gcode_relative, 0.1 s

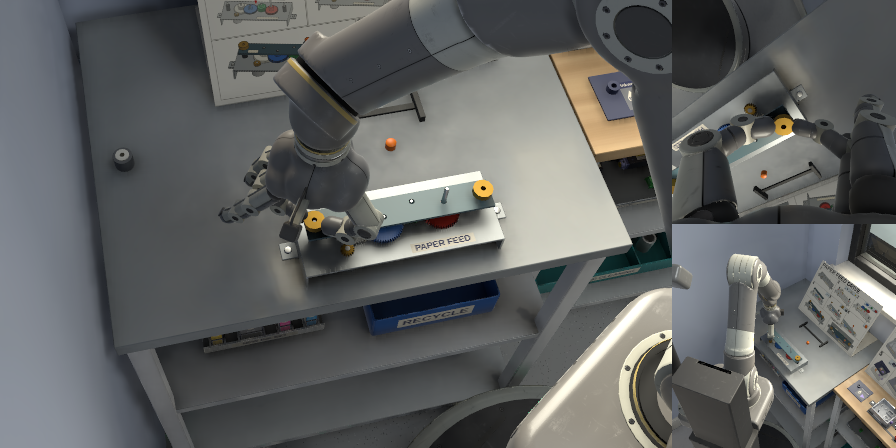R 508 70 62, 3 1 -100, 92 38 4, 19, tips 0 -22 157, 30 102 174, 0 19 159, -30 97 175. Base. Camera 144 446 1004, 32 -37 -87, -71 -70 4

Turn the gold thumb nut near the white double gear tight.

G91 G1 X0.2 Y-0.4 Z0.0 A0.0 B0.0 C-11.6 S3.7
